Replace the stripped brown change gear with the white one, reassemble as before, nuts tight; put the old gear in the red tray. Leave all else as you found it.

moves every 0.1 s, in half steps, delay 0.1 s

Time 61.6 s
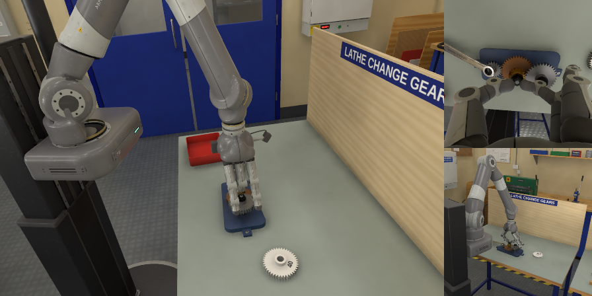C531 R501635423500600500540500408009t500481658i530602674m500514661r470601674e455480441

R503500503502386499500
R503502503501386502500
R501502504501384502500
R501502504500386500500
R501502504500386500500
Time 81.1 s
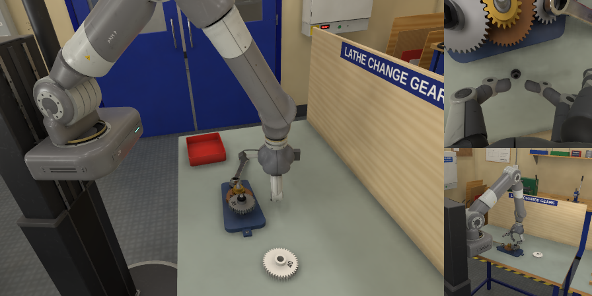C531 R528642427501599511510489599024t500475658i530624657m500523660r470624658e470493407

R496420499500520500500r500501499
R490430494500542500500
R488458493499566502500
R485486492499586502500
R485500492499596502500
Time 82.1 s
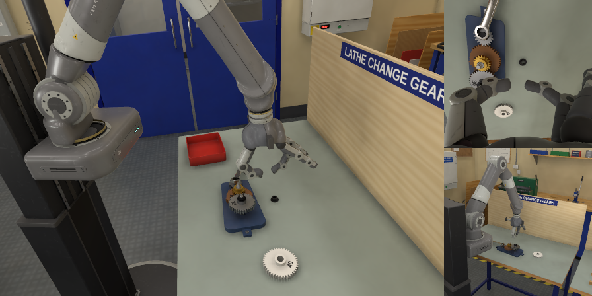C531 R521627423508600500600492501024t500475658i530624657m500523660r470625657e456479427

R483500490501598502500
R485500490501598502500
R485500490501598502500
R483500490501598502500
R483500490501598502500
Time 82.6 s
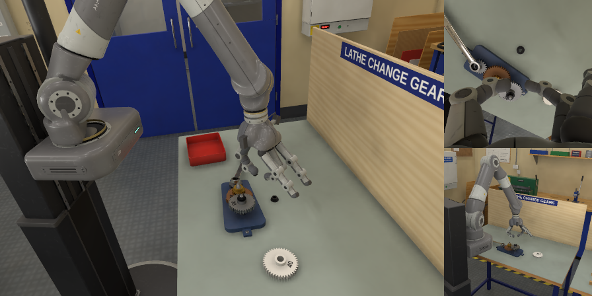C531 R516627419504600496557494418024t500475658i530624657m500523660r470625657e455480440

R483500490501598502500
R485502490502598501500
R485502490502598501500
R484500488502598499500
R482500488500598500500
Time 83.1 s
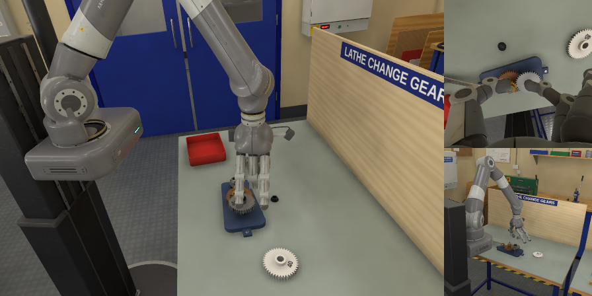C531 R512627416499600497465497406024t500475658i530624657m500523660r470625657e456483450

R483500490500596500500
R483500490502596499500
R482500488501598498500
R482500488499598498500
R485500490499598498500
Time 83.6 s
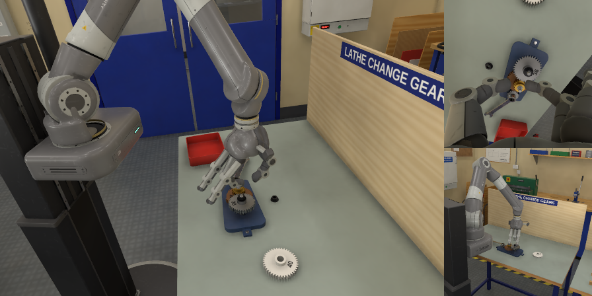C531 R507627414498600500403498475024t500475658i530624657m500523660r470625657e456487460

R485502490499596498500
R485500490499592498500
R483502490500584500500
R485516492500570500500
R492530494499552498500
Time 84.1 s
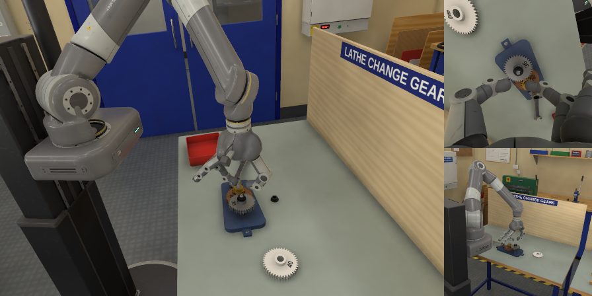C531 R503628411500600500417500556024t500475658i530624657m500523660r470625657e457495470

R497538497500528500500
R498536499
R499522498
hold
hold
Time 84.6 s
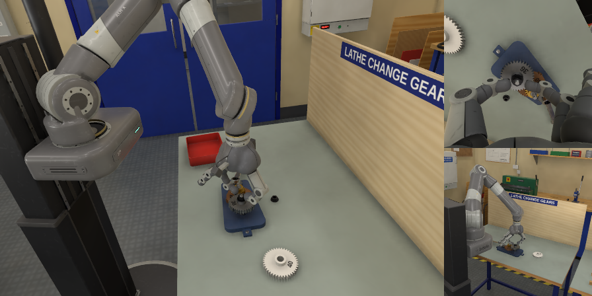C531 R502636411500600500425500566024t500475658i530624657m500523660r470625657e462500471

hold
Rt500504500m500496500
Rt500505500m500495500
R498500501t500505500
Rt500504500m500495500
R500500500t500503500m500495500
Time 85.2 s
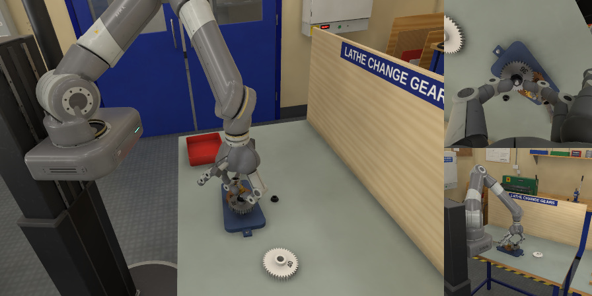C531 R502636411500600500424500565015t500480658i530624657m500518660r470625657e462500471

Rt500498499m500495500
Rt500498499m500495500
Rm500495500
Rt500502499i500499501m500499499r500499501
Rt500504499i500496504m500497498r500496504
Ri500494505r500494506
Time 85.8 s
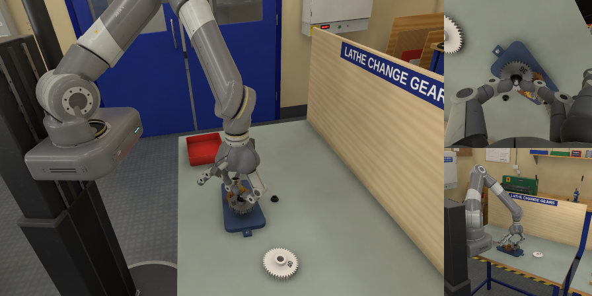C531 R502635411500600500424500565010t500479657i530624657m500513660r470625657e462500471

Rt500504499i500492506m500496498r500493506
Ri500492506m500494497r500494505
Rt500504499i500492506m500493497r500493505
Rt500505498i500492505m500492496r500493505
Ri500492505r500493505
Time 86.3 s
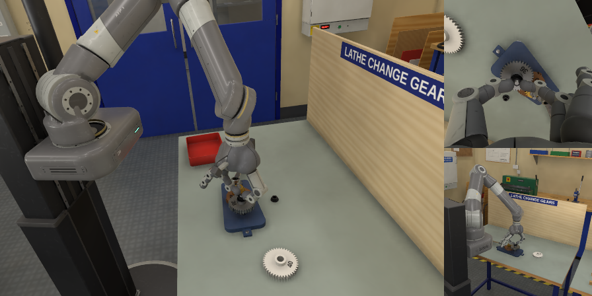C531 R502635411500600500424500565010t500480658i530613666m500513660r470615665e462500471

Ri500492505r500492505
R500500500500492500500i500492505r500492505
R500500500500454500500i500492504r500493504
R499500498500412500500i500491504r500494503
R499500498500394500500i500492504r500495503
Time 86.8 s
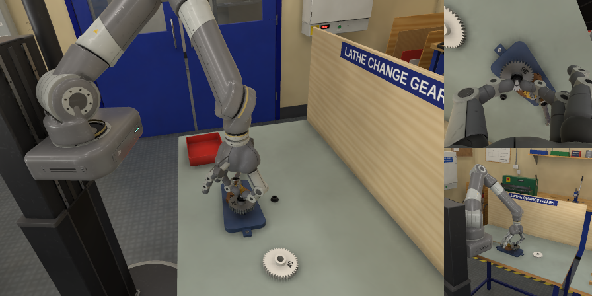C531 R502635411500600500410500544009t500481658i530601673m500513660r470604672e461496467

R501500498500392500500r500495502
R501500498500392500500r500495502
R501500498500392500500
R504500499502392499500r500496501
R504500499502392499500
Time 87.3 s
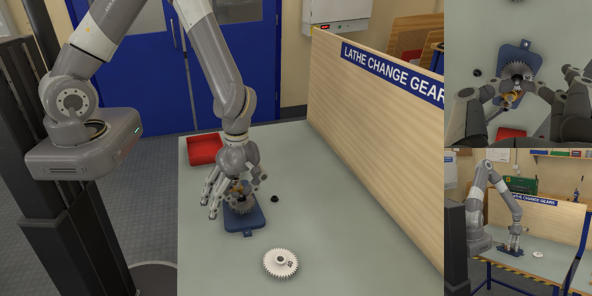C531 R502635410500600500417500444009t500481658i530595676m500514660r470597675e460487451

R504500499500392500500
R504500501500392500500
R504500501500392500500
R504500501500392500500
R505500503500392500500
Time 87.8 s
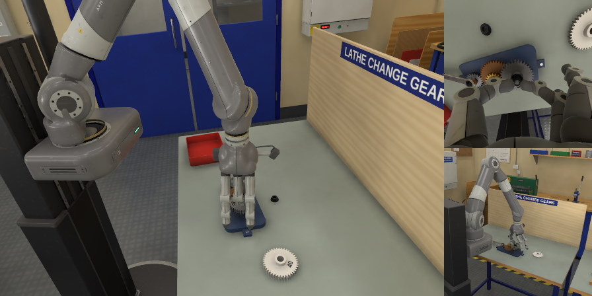C531 R502635410500600500508500400009t500481658i530594676m500514660r470594676e458482437

R505500503502392499500
R503502503502392499500
R503502503500392500500
R503502503501392502500
R501502504501392502500
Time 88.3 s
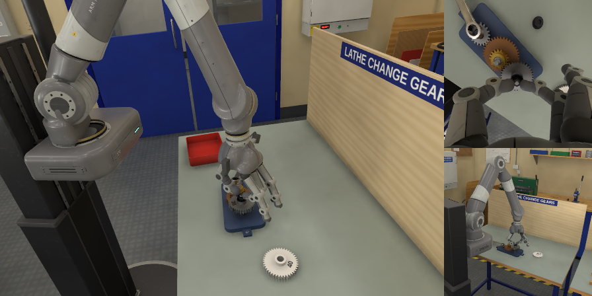C531 R503635410500600500591500458009t500481658i530594676m500513660r470594676e457480425

R501500504500392500500
R501500502500392500500
R499502502500392500500
R499502502500392500500
R499502502501394502500
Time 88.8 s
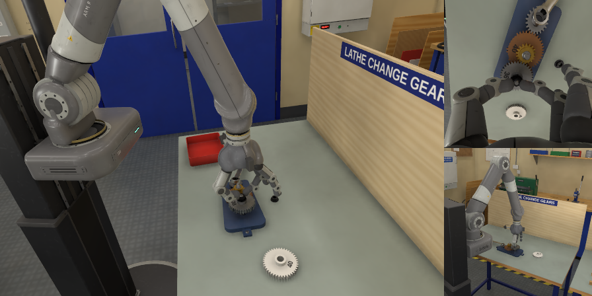C531 R503635411501600500581500559009t500480658i530594676m500513660r470594676e455479415

R500502500501394502500
R500502500500392500500
R500502500500392500500
R500502500500392500500e495504468
R500502500500392500500
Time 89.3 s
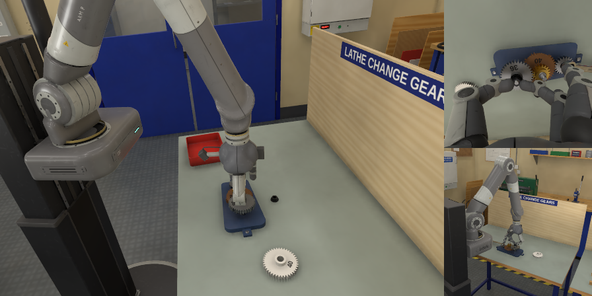C531 R502635411500600500490500599009t500480658i530594676m500513660r470594676e454480405

R499500498501392502500
R499500498501400502500t500504498m500495498
R502502499500438500500t500501499m500498499
R502502499t500499500m500501500
Rt500497500m500502500
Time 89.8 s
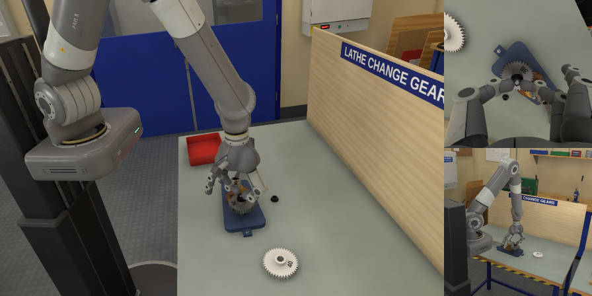C531 R502635411500600500421500561010t500481658i530594676m500514660r470594676e452481398

R500502500t500495500m500503499
Rm500503499
Rt500498500i500504498m500505500r500504498
Ri500516492r500514493
R500500500500508500500t500501500i500520489r500522488
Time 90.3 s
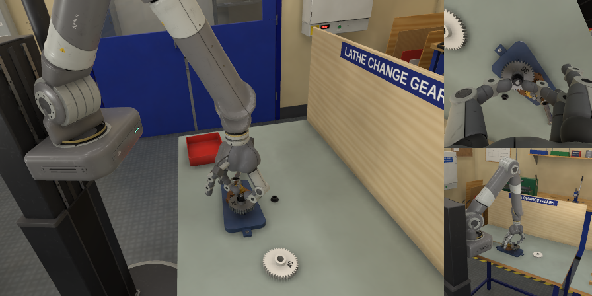C531 R502635411500600500421500562018t500477658i530596676m500519660r470596675e453481398

R500500500500550500500i500519488m500501500r500521488
R501500502500594500500i500514490r500514490
R501500502500612500500i500511491r500510492
R502500499500616500500i500508494
R502500499500614500500r500505496
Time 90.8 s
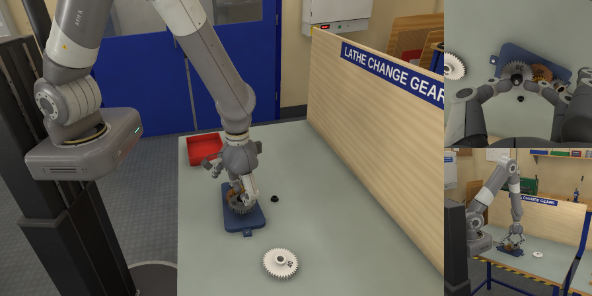C531 R502635411500600500481500598019t500478658i530621660m500520660r470619662e454480406

R502500499500614500500r500505496
R502498499500614500500i500501499r500504496e508496543
R502498499500614500500
R502500499500614500500
R499502498500614500500r500504496
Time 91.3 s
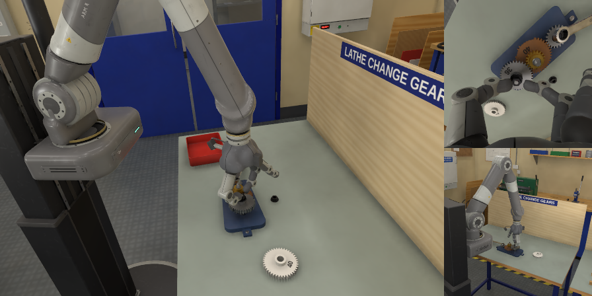C531 R503635411500600500580500560019t500478658i530624657m500520660r470621660e456479417

R499500498500614500500r500503497
R499500498500614500500
R499500498500616500500
R499500498500614500500r500503497
R498500499500612500500
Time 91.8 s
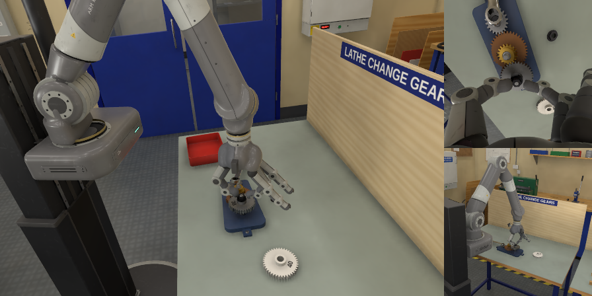C531 R503635410500600500588500453019t500478658i530625657m500520660r470620661e458480427

R498500499500614500500r500503497
R498500501500614500500r500503497
R498500501498614501500
R498500501498614501500r500503497
R498500501500614500500r500503497e505518557
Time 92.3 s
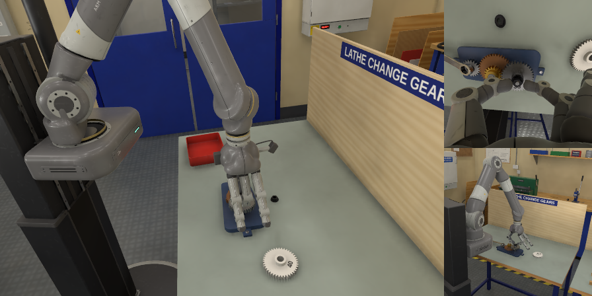C531 R503635410500600500496500400019t500478658i530625657m500520660r470618663e459483440

R496500501500614500500r500503497
R498500501500614500500
R498500501500614500500r500505496
R498502501498614501500r500506495
R499502502498612501500
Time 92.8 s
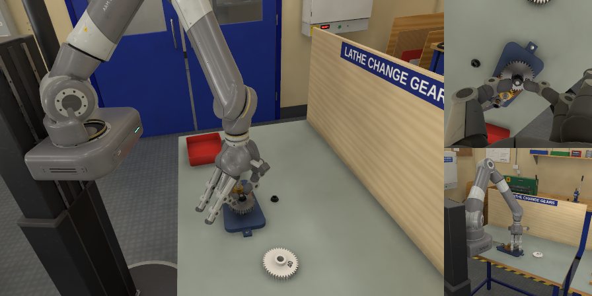C531 R502635410500600501408500460019t500478658i530625657m500520660r470617664e460490457

R501500504500614500500t500504500m500496500r500507494
R501500502500614500500t500505500m500495500
R500500500500606500500
R500500500500564500500t500499500m500495500
R498500501500520500500m500495500
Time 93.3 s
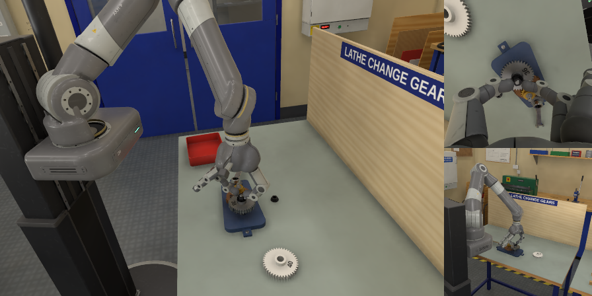C531 R502635411500600500419500559012t500481658i530625657m500516660r470624657e461499471

Rm500495500
Rm500499500
Rt500502499i500499501m500498498r500499501
Rt500504498i500494505m500496497r500496503
Rt500504499i500493506r500494505
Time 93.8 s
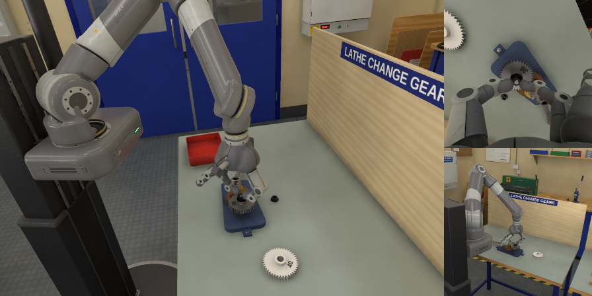C531 R502635411500600500421500562010t500480658i530624657m500513660r470624657e461499471

R502500499500484500500t500504499i500493506m500494498r500493506
R499500498500440500500i500492506m500493497r500492506
R499500498500402500500t500505498i500492506r500492506
R501502498500386500500i500492506m500491496r500492506
R501502498500384500500i500492505r500492505
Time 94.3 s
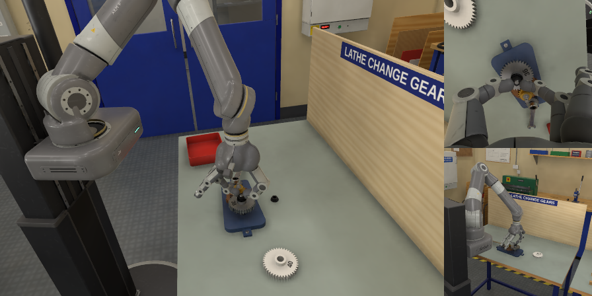C531 R502635410500600500401500513009t500480658i530613666m500513660r470613666e461492462

R501502498500384500500i500492505r500492505
R503502497500386500500
R504502499500386500500i500493504r500494504
R504502499500384500500i500494503r500494503
R504502501500384500500
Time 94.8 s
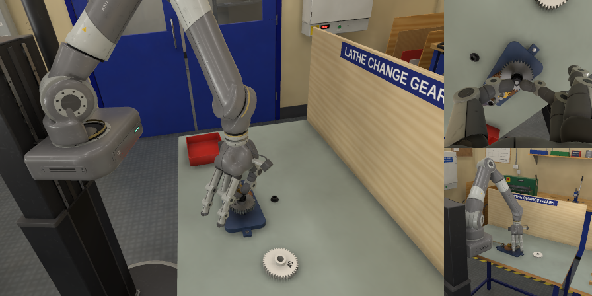C531 R502635410500600500446500416009t500481658i530603673m500513660r470604673e459484446

R504502501500386500500i500496502r500498501
R505502503500386500500i500496502r500497501
R505502503501384502500
R505502503501384502500
R505502503502386499500i500498500r500497501
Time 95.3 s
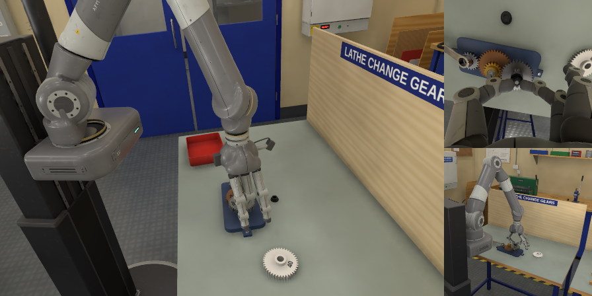C531 R502635409500600499553500415009t500481658i530597676m500513660r470597675e458481432

R504502505502386499500
R502502506500386500500
R502502506500384500500
R501502504501384502500
R499502504501386502500
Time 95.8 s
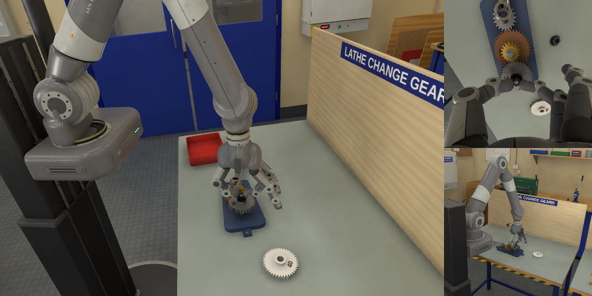C531 R503635410501600500599499510009t500480658i530595676m500513660r470595676e456479420

R499502504500386500500
R499502502500386500500
R499502502500386500500
R498502501501386502500
R498502501501386502500
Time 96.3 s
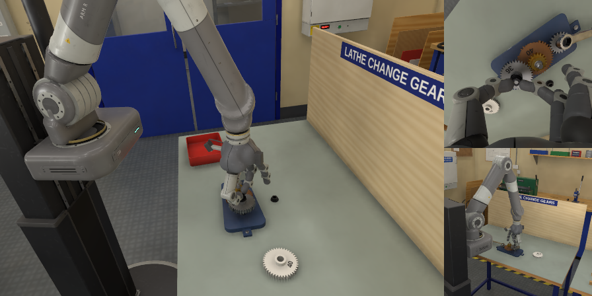C531 R503635411500600500534500594009t500480658i530595676m500512660r470595676e454479409

R498502499500386500500
R498502499500384500500
R499502498500384500500
R499502498500400500500t500504498m500495497
R501502498500446500500t500501500m500499500
